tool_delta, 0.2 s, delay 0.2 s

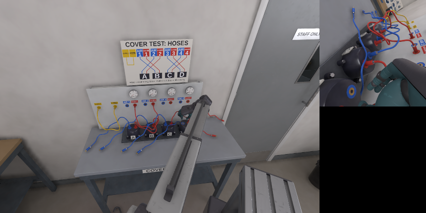R 192 713 859, -1 92 38, -100 0 -3, 28, tips 22 28 122, 21 68 123, 4 74 123, -13 74 120, -27 76 107. Base. Head -64 35. Camera 1696, 0 58 82, 100 0 0

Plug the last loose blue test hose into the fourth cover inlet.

R501499500500500500501t500498500i500499500m500500500r500500500l499499500 B500500500
